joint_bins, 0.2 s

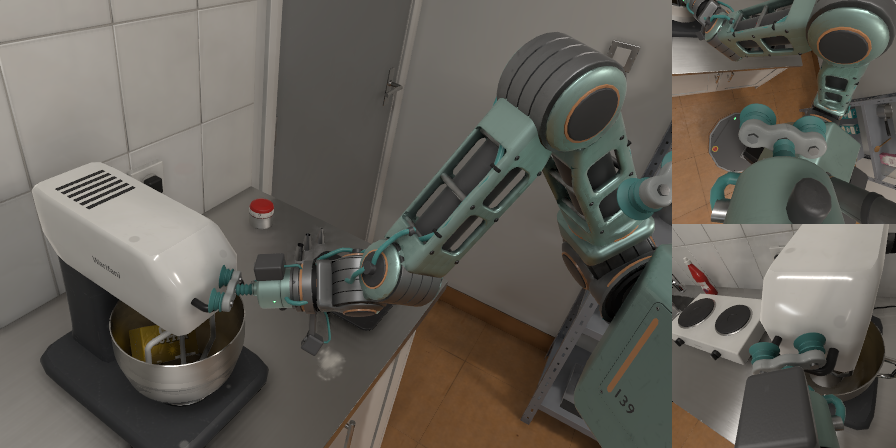R joints 143 -9 6 121 35 47 38, 639 -270 302, 94 -25 -22, -26 -97 -2, 40. L joints 144 26 106 96 57 -57 146, 311 -27 615, -6 -68 -73, -89 -29 35, 40. Torso joints 770. Camera 645 247 785, -24 -78 -57, -97 21 12

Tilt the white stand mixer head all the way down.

162 139 129 146 100 114 94 255 129 129 131 131 128 129 131 255 128
